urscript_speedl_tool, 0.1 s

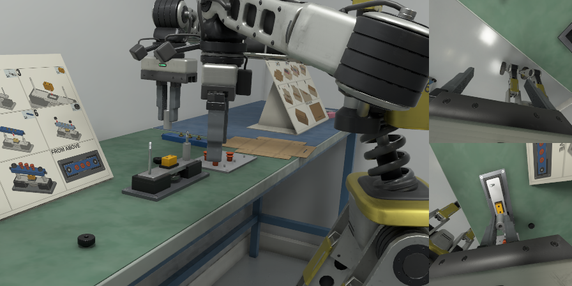R -90 177 1037, 1 100 0, -88 1 47, 17. L 13 164 729, 0 100 0, 8 0 100, 110. Base. Camera 331, 1 22 98, 100 -5 0

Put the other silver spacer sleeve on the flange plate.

speedl(in_tool([0.175, -0.010, -0.006, -0.03, 0.01, 0.01]), a=5) # right
rq_move(255) # right
speedl(in_tool([0.000, 0.000, 0.000, 0.00, 0.00, 0.00]), a=5) # left
rq_move(0) # left
set_base([0.000, 0.000, 0.00])
